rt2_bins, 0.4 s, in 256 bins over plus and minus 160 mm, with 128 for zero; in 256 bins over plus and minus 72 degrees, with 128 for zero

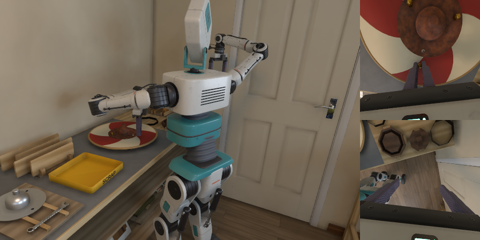R 316 -478 359, 0 0 -100, 0 -100 0, 128. L 400 103 57, 1 0 -100, 68 -73 1, 13. Base. Camera -810 904 684, 68 -64 -35, -67 -74 5

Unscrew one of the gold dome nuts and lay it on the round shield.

0 128 128 128 128 128 128 0 123 126 117 128 127 128 196 128 128 128
